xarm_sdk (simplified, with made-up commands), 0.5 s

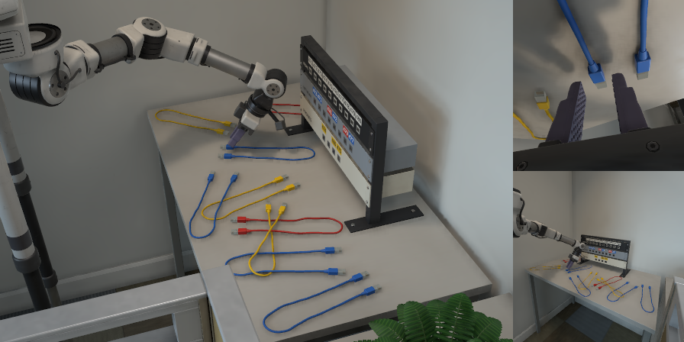R 719 167 34, -51 23 -83, -43 -90 1, 28. Base. Camera 298 -1448 1111, 23 78 -58, 95 -31 -4
arm.set_servo_cartesian([718.9, 167.2, 33.9, 179.3, 33.9, -26.1])
arm.set_gripper_position(215)
base.move(0.0, 0.0, 0.0)

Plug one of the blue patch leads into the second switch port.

arm.set_servo_cartesian([716.6, 168.6, 11.5, 179.5, 35.6, -26.2])
base.move(-0.1, -0.1, 0.0)
